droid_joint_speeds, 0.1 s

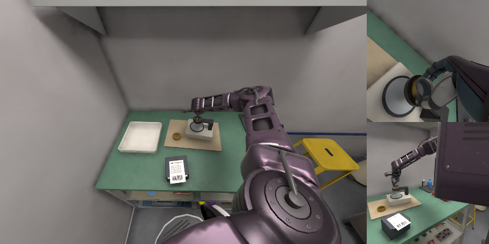R joints 84 58 -117 80 -133 54 -93, 541 -426 156, -7 -9 -99, 75 -66 0, 37, tips 11 14 104, 20 63 105, 5 63 105, -8 35 48, -18 34 44. Torso joints 812. Base. Head -33 47. Camera 118 -47 713, 57 -37 -73, -54 -84 0

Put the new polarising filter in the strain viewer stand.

[-0.07, 0.14, 0.06, 0.06, -0.06, -0.27, 0.13, 0.73, 0.000, 0.000, 0.000, 0.000, 0.000, 0.000, 0.000, 0.000, 0.000, 0.001, 0.009, -0.012, 0.000, 0.000, 0.000, 0.000, 0.000, 0.000, 0.00, 0.00, 0.00]
